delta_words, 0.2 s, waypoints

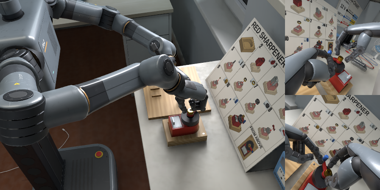R 103 687 610, -1 100 0, 98 1 19, 10, tips 17 28 124, 25 64 125, 6 44 75, -13 40 66. L 60 721 676, -28 47 -84, -95 0 32, 0, tips 35 -77 94, 29 -110 121, 6 -40 65, -13 -37 60. Base. Camera 1690, -5 71 70, 100 7 0

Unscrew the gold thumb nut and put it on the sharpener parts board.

R left 1 cw 24 open 1t500500500i500501500m500500499r500500500 L right 0t500500500i500499500m500500500r500500500 B500500500
